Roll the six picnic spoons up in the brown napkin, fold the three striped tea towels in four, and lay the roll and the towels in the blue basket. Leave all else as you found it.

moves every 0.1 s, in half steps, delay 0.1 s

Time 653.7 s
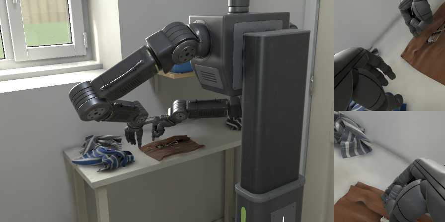C517 R485642626469595495447487584000t518537568i514540605m506537563r491534556l481532550e586595599 L470635592504599510529508405025t512479604i518441605m500442606r489441602l477440592e445565502

R506496541508502482500
R504496543506502483500
R505498540506502483500
R503498527
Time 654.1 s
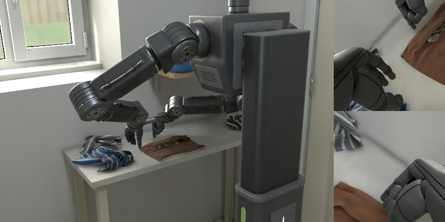C517 R485642633479598500447489584000t518537568i514540605m506537563r491534556l481532550e583593602 L470635592504599510529508405025t512479604i518441605m500442606r489441602l477440592e445565502

hold
hold
hold
R508502506501502499500
R517506512503502497500
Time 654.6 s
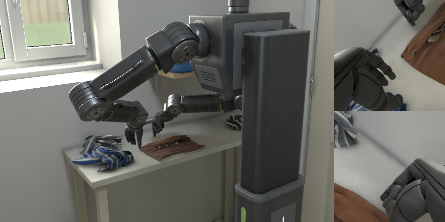C517 R486642636482598501447489584000t518537568i514540605m506537563r491534556l481532550e581591604 L470635592504599510529508405025t512479604i518441605m500442606r489441602l477440592e445565502

R521510516503502494500
R522510518503502494500
R521512516503502494500e504494510
R519514515504500496500
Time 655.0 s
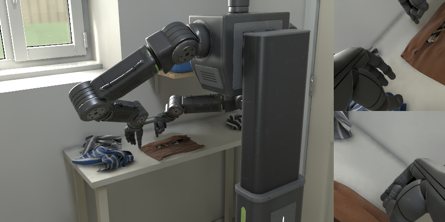C517 R489644638485599503448490585000t518537568i514540605m506537563r491534556l481532550e582591604 L470635592504599510529508405025t512479604i518441605m500442606r489441602l477440592e445565502

R517518509504500496500
R514520506504500496500
R510514502
hold
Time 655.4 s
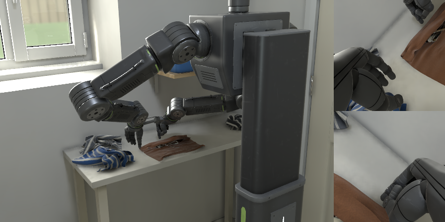C517 R491647640488599506447489584000t518537568i514540605m506537563r491534556l481532550e583591605 L470635592504599510529508405025t512479604i518441605m500442606r489441602l477440592e445565502

hold
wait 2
R504500496
R507500490
R507500487499500499500
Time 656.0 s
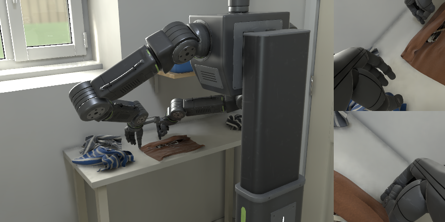C517 R491647640488599506447489584000t518537568i514540605m506537563r491534556l481532550e583591605 L470635592504599510529508405025t512479604i518441605m500442606r489441602l477440592e445565502

R509498486
R509498486
R509498486
R509498486
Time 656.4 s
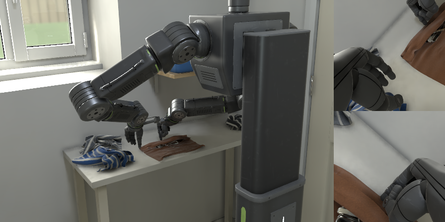C517 R493647638489599505447490584000t518537568i514540605m506537563r491534556l481532550e584592604 L470635592504599510529508405025t512479604i518441605m500442606r489441602l477440592e445565502

R507498487
R509500486
R509498486
R509498486
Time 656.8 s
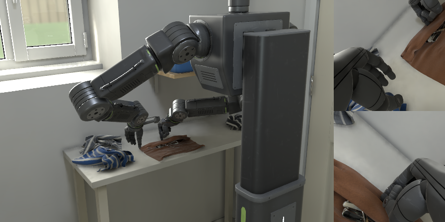C517 R494647636489599505447490584000t518537568i514540605m506537563r491534556l481532550e585593603 L470635592504599510529508405025t512479604i518441605m500442606r489441602l477440592e445565502

R507498487
R507498487
R507496487
R510496488
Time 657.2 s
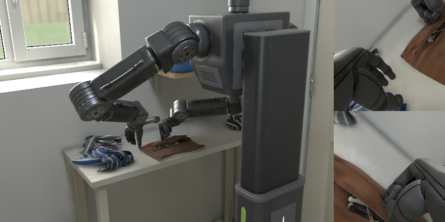C517 R495647633489599505447490584000t518537568i514540605m506537563r491534556l481532550e587593602 L470635592504599510529508405025t512479604i518441605m500442606r489441602l477440592e445565502

R510496488
R509498486
R507498487
R506498486
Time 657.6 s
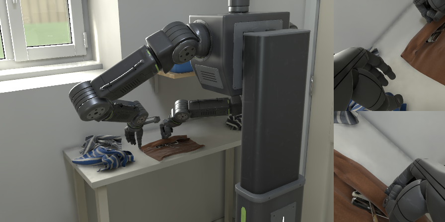C517 R496647631489599505447490584000t518537568i514540605m506537563r491534556l481532550e588594601 L470635592504599510529508405025t512479604i518441605m500442606r489441602l477440592e445565502

R506498486
R508498485
R508500485
R506500486
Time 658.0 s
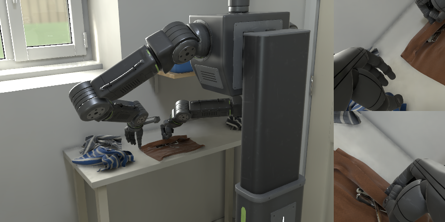C517 R497647629489599505447490584000t518537568i514540605m506537563r491534556l481532550e589595600 L470635592504599510529508405025t512479604i518441605m500442606r489441602l477440592e445565502

R506500486
R506500486499500501500
R506500486
R506502486497500503500
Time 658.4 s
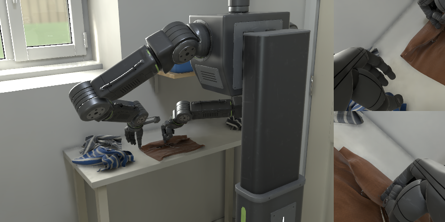C517 R497647627489599505447490584000t518537568i514540605m506537563r491534556l481532550e590596599 L470635592504599510529508405025t512479604i518441605m500442606r489441602l477440592e445565502

R506502486498500504500
R506502486498500504500e508500500
R505502487498500504500
R503502492
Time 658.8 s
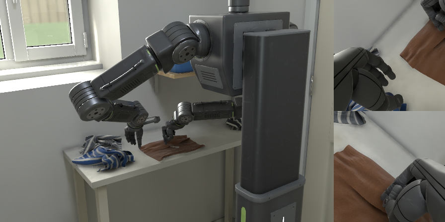C517 R498647624487599504448490585000t518537568i514540605m506537563r491534556l481532550e592596598 L470635592504599510529508405025t512479604i518441605m500442606r489441602l477440592e445565502

hold
hold
hold
R518480499504498502500 L511500497503498500500
R535462497508498503500 L520500495506496500500
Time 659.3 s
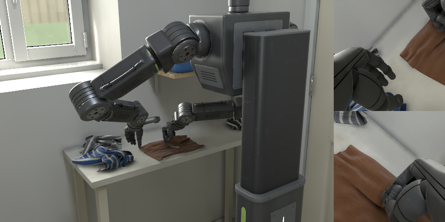C517 R498648623486599503448490585000t518537568i514540605m506537563r491534556l481532550e592596598 L470635592504599510529508405025t512479604i518441605m500442606r489441602l477440592e445565502

R553456494513500505500 L528500495508492503500t500500501
R565464493514500503500 L535500497511490506500e516526499
R572472492516502502500 L538502497511488509500
R577480494516502502500 L540502498512486510500
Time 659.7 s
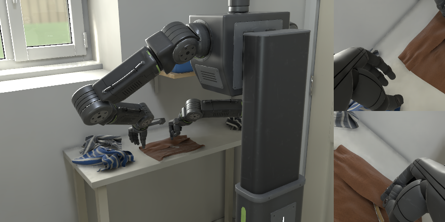C517 R508641623484598512448482583000t518537568i514540605m506537563r491534556l481532550e604597599 L475635592501599516534515407025t512480605i518441605m500442606r489441602l477440592e448569502

R578484492514502503500 L541502500514486509500
R579486491514502503500e578488495 L544502500514486509500
R580490488514502503500 L554504502512484510500
R580492485516502502500 L564506503514480512500
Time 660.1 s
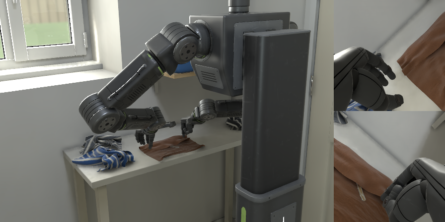C517 R520638622482597519449474582000t518537568i514540605m506537563r491534556l481532550e614596597 L481636592495597522540523411025t512480605i518441605m500442606r489441602l477440592e451574502

R578498484516502502500 L571508505512478513500
R575498484514502500500 L571508505512478513500
R554500487 L551506504510484510500
hold
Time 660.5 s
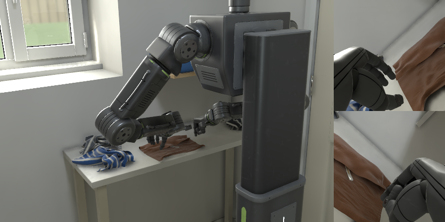C517 R533637620481594527450467580000t518537568i514540605m506537563r491534556l481532550e627593595 L492637594484595528549532419025t512480605i518441605m500442606r489441602l477440592e462585504

hold
L500500497
hold
hold
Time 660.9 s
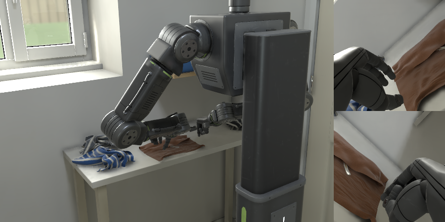C517 R535637620482594528450466580000t518537568i514540605m506537563r491534556l481532550e630592594 L494637594482594529550534420025t512480605i518441605m500442606r489441602l477440592e465588505

hold
L501500499
L500502497
hold
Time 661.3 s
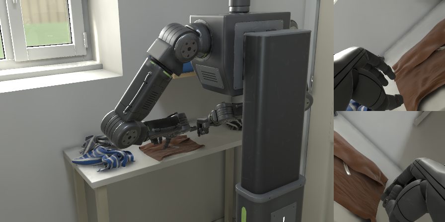C517 R535637620482594528450466580000t518537568i514540605m506537563r491534556l481532550e630592594 L494637594482594529550534420025t512480605i518441605m500442606r489441602l477440592e465588505

L500500497
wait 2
Rt500501502i500502501
Rt499499515i499514503m499500509r500499504l501500501
Rt497484532i500527504m498508527r500501521l501498512
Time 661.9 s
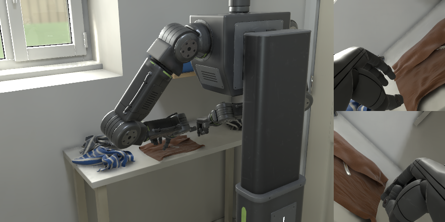C517 R535637620482594528450466580000t518537569i514542605m505537563r491534556l481532550e630592594 L494637594482594529550534420025t512480605i518441605m500442606r489441602l477440592e465588505

Rt496464534i502541500m498532539r498523542l499509532
Rt496456520i503533498m499550531r497546541l495536538
Ri504524496m500544515r497553523l494553523
Ri502511497m500522502r500531506l496545504
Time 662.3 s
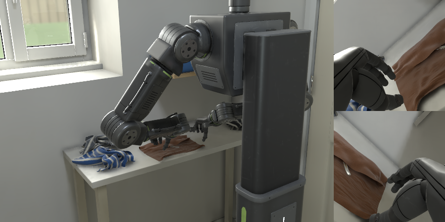C517 R535637620482594528450466580064t514501605i516581607m503574605r489564602l479552589e630592594 L494637594482594529550534420025t512480605i518441605m500442606r489441602l477440592e465588505

Rt499493499m500509500r501514498l500522496
Rr501507499l501507497
Rl500504498
hold
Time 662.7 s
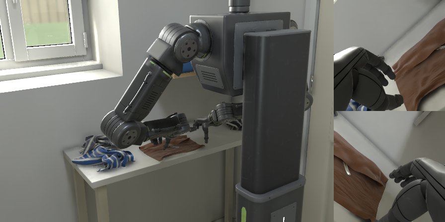C517 R535637620482594528450466580081t512490603i517588605m503589606r489588602l477585588e630592594 L494637594482594529550534420025t512480605i518441605m500442606r489441602l477440592e465588505

Rt500503501i500498500m500497499r500497500l500501500 Li500501500
R500502500497498500500 L501502501497502497500
R501506501494498497500t500507501i500498500r500498500 L503506503493502493500r500501500
R501508501490498495500i500498499m500495500r500496500l500498501 L501510504492504491500
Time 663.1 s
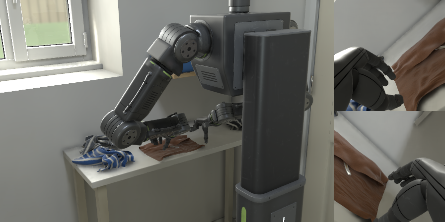C517 R535638620482594527450467580080t513492604i517583606m503587605r490587602l477586587e630592594 L494638594483594529550533420025t512480605i518442605m500442606r489441602l477440592e465588505

R501508501489498494500t500506500i500500499m500494500l500496502 L503512506492504491500t500499500
R501508501487496495500t500505500m500494500r500496500l500494503 L501512504490504493500
R501508504489496497500t500505500i500497499m500494500r500494500l500494503 L504510504490504493500i500501500l500501500
R501508504490498495500t500505500i500495500m500494500r500496500l500494502 L504510504490504490500
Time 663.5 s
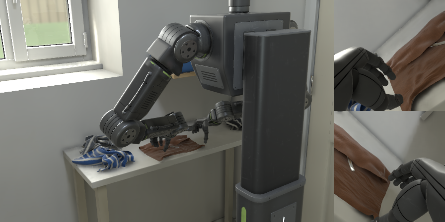C517 R535639620484597521447474581069t513500604i517582605m503580605r490583602l477581589e629592596 L494640595488596524549526417024t512479605i518442605m500442606r489442602l477440592e465587506

R503508503490498495500t500505500i500493500m500495500r500494500 L504512504490504490500m500501500r500501500
R501508501489498494500t500505500i500494500m500495500l500496501 L501512504490504490500
R501508501489498494500t500505500i500493500m500495500r500494500l500493501 L501510504492504491500
R500510503489498494500t500505500i500495500m500495500r500490500 L501510504490504493500
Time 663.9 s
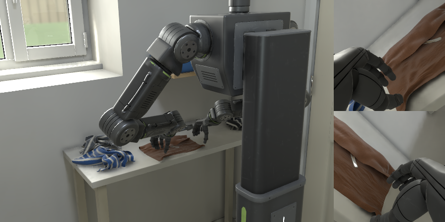C517 R535641621487598514446481582056t513506604i517574605m503574605r490576602l477575591e629591598 L495642596495598518549518415023t512479605i518443605m500443606r489443602l477441592e464587508

R500510503489498494500t500505500i500495500m500495500r500494500l500494500 L503510503490502493500
R501512501490498493500t500504500i500495500m500495500r500495500l500496500e491494517 L503512503489502494500
R501512501490500493500t500506500i500495500m500493500r500495500l500496500 L503510503489500494500
R501512501492500494500t500504500i500495500m500495500l500495500 L501510504489500497500
